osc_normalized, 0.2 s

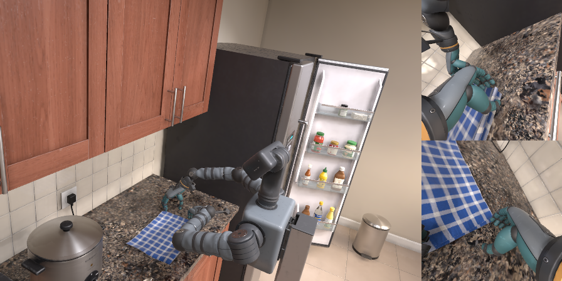R 580 -264 933, -7 -5 -100, 79 61 -9, 59, tips 15 11 124, 21 87 125, 4 83 125, -13 83 122, -27 85 109. L 410 -233 932, 17 -17 -97, -68 69 -24, 42, tips 15 -18 124, 21 -75 125, 4 -75 125, -13 -76 122, -27 -78 109. Camera -118 1004 1886, 37 -86 -35, -89 -43 14

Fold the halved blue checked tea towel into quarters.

[0.042, -0.018, 0.074, 0.028, -0.039, -0.067, -0.22, 0.000, 0.000, 0.000, 0.000, -0.016, 0.000, 0.000, 0.000, 0.000, 0.000, 0.000, 0.000, 0.000, 0.000, 0.000, 0.000, 0.000, 0.000, 0.000, 0.000, 0.000, 0.12, 0.003, 0.007, 0.002, 0.000, 0.000, 0.000, 0.000, 0.000, 0.000, 0.000, 0.000, 0.000, 0.000, 0.000, 0.000]
